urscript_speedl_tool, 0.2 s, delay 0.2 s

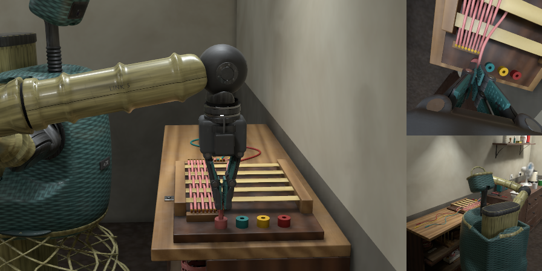R 34 346 872, 1 100 2, 100 -1 6, 4. Base. Camera 432, 0 26 97, 100 0 0

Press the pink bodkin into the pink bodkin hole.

speedl(in_tool([0.000, 0.001, -0.030, 0.00, 0.00, 0.00]), a=5)
rq_move(255)
set_base([0.000, 0.000, 0.00])
